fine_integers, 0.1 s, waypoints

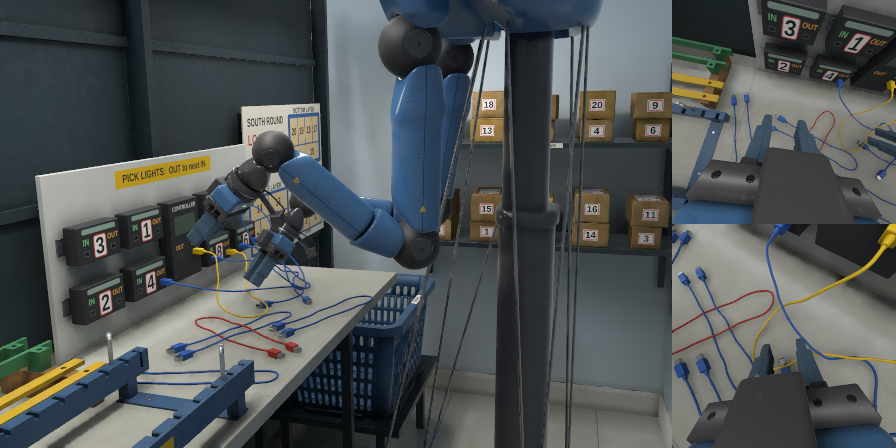R 511 29 75, 44 46 -77, 73 -69 0, 34. L 459 338 247, 70 -1 -71, -1 -100 0, 34. Base. Camera -189 1410 495, 33 -93 -19, -94 -33 -3
51099,2938,7479,-25026,-10793,-9061,3392,45850,33796,24749,29017,-77,11947,3392,0,0,0

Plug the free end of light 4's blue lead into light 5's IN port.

47878,-331,5878,-23377,-13035,-8475,3392,45838,33779,24768,29021,-74,11947,3392,22,2,-2
